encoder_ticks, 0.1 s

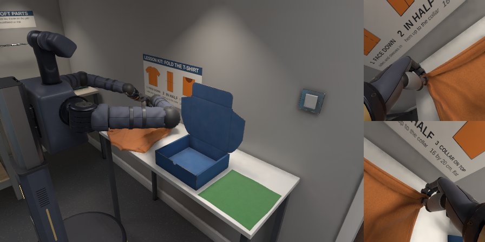R joints 83 34 -95 97 43 -67 75, 627 -113 881, 9 0 -100, 100 0 9, 0, tips 18 47 121, 25 58 125, 5 57 125, -12 52 122, -28 55 109. L joints 82 36 -93 98 42 -67 73, 628 124 881, 9 0 -100, -100 0 -9, 0, tips 17 -47 121, 16 -61 126, 4 -54 124, -12 -53 122, -28 -54 109. Torso joints 645. Base. Camera -269 -1077 1549, 64 63 -44, 70 -71 1
2996,2438,969,3153,2534,1290,2901,0,18,47,121,25,58,125,5,57,125,-12,52,122,-28,55,109,2978,2455,994,3158,2529,1286,2880,0,17,-47,121,16,-61,126,4,-54,124,-12,-53,122,-28,-54,109,645,0,0,2048

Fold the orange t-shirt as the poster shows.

2995,2414,955,3092,2548,1326,2881,0,19,70,108,20,40,117,5,48,121,-12,52,122,-28,55,109,2968,2434,994,3100,2536,1315,2856,0,20,-70,108,19,-39,117,4,-49,121,-12,-53,122,-27,-54,109,646,0,0,2048
